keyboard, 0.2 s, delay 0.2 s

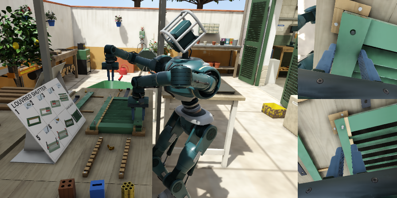R -260 383 1462, 0 100 0, 100 0 -3, 16. L -46 498 1073, 0 100 3, -100 0 0, 44. Base. Camera 569, 1 34 94, 100 -3 0

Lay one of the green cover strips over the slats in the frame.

L> f1 k1 x10
